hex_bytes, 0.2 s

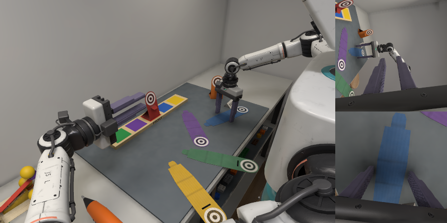R 281 591 896, 0 100 0, -54 0 84, 84. L -84 315 555, 63 -1 77, -1 -100 0, 26. Base. Camera 1412, 0 53 84, 100 1 0

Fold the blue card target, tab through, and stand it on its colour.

7FF80082A800800800825800800800800800800CB5800800800
